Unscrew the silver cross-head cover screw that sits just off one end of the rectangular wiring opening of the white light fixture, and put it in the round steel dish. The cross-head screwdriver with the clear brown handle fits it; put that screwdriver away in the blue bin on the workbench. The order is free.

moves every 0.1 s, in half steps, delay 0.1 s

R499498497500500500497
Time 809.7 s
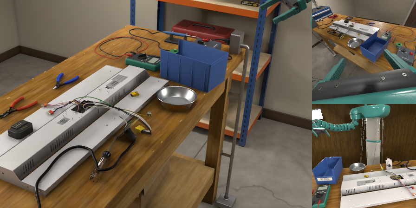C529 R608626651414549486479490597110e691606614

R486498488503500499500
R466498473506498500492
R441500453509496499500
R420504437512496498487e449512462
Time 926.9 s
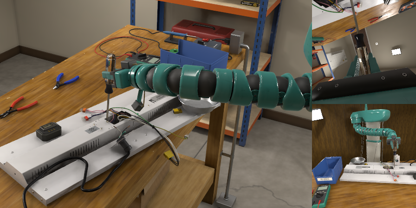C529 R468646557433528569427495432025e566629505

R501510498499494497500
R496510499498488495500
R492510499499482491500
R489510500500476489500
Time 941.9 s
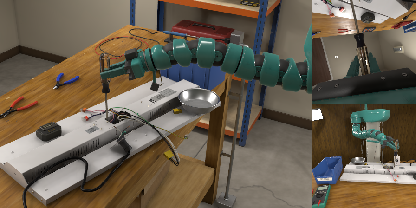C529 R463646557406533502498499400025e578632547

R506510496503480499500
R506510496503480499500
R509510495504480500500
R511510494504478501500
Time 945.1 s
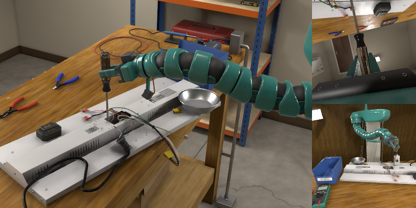C529 R464645558418534546451500413025e570637518

R524494495501544513500e480454438
R517496494501526509500e489466463
R508492497500510504500
hold
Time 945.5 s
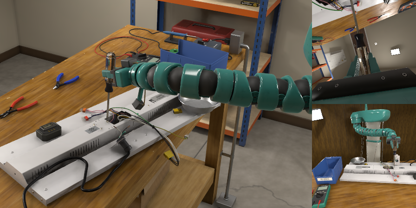C529 R468645557433527569428496431025e566630505

R503496499
R503498497
R503500497
R503502497
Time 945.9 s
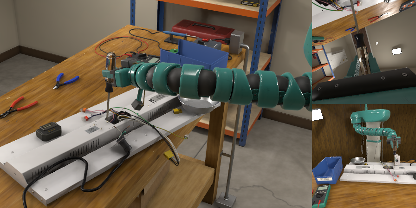C529 R468645557434527570427495432025e566628505

R503506499
R503512499
R503512499500496500500
R498508499501490498500
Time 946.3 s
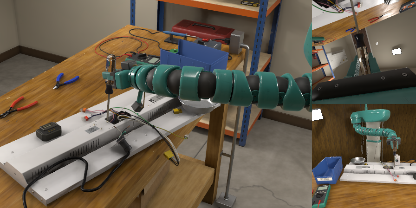C529 R468646557434527570427495432025e566629505

R493510501500484494500
R490510503499478491500
R490510503499474491500
R490508504501474492500
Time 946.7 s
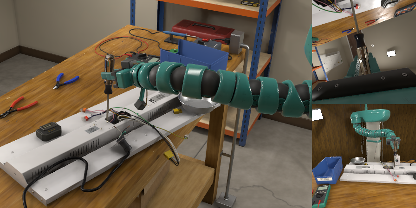C529 R467646557427529562435497424025e568634509

R492508503501474492500
R493510501500474494500
R495510502500474494500
R495510502500476494500
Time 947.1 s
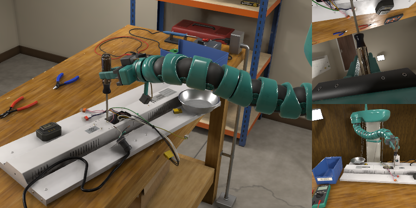C529 R464646557418533547450499413025e570638518

R497510501500476496500
R497510501501478496500
R499510502501480496500e511502537
R500510500501480496500e506504533
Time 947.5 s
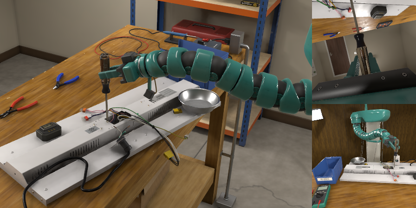C529 R463646557412535533465499406025e573638527

R500510500501482498500e509500536
R500510500501482498500e510494539
R501510498501482496500
R501510498503482497500
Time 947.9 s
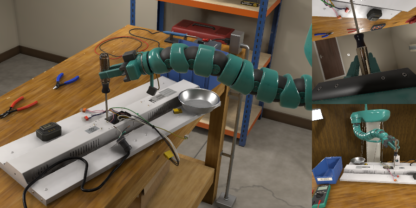C529 R463646558409535521477499403025e575638535

R503508497503482499500
R505508498501482498500
R503508497501482498500
R503508497503482499500
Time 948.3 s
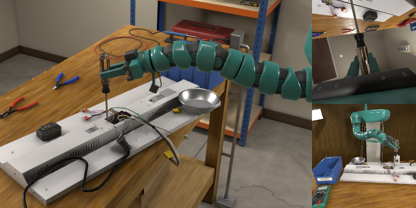C529 R463646557406534509490499401025e577635542

R506510496503482499500
R508510497503482499500
R507510499503482497500
R507510499503480497500
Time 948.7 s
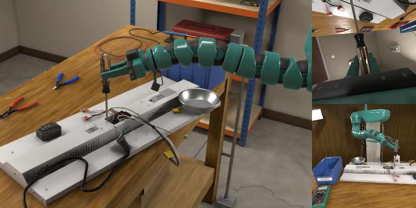C529 R464646557405532498502500400025e579632549

R509510495503478499500
R509510493504478501500
R509510493506478502500
R511510494506476502500
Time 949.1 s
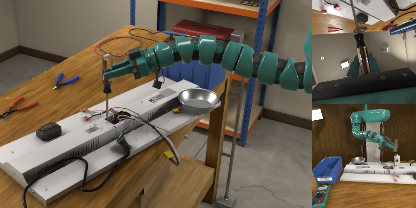C529 R465646556406530484517500401025e579634554

R512512492506476502500
R511510494506478502500
R509510495506484502500
hold
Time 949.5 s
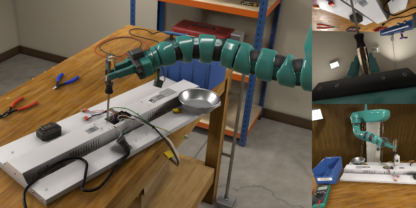C529 R467646555408526469533504406025e579632558

hold
R501508498
hold
hold
R504506500
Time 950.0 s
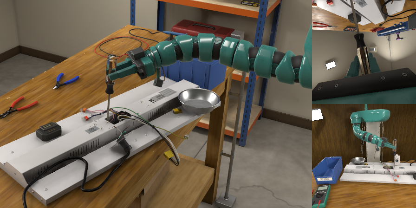C529 R468646555409525467536505407025e579631559

R508504501
R508496501501500496500
R502490501501502496500
R489488500499516493500
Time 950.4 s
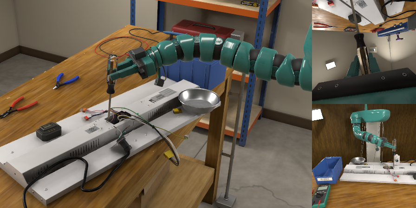C529 R469646555409527467536505407025e580633559

R480494501496532490500
R481496499496542490500
R484496502497548490500
R488496504499550493500
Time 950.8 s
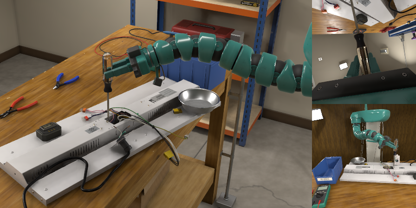C529 R465645556406533487514501401025e578634552

R491500505500554496500
R499498504501558498500e478514400
R504496501502562501500
R510496502500560504500e478496400
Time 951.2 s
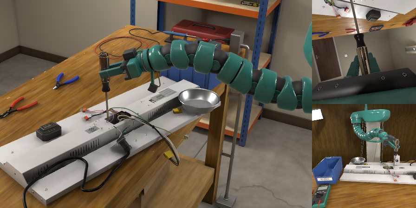C529 R463645558410536523475500403025e574638534

R516496498501560509500e479490403
R520496497502558512500e478476405
R523496496504552512500e478464411
R524494495502544512500e479454433
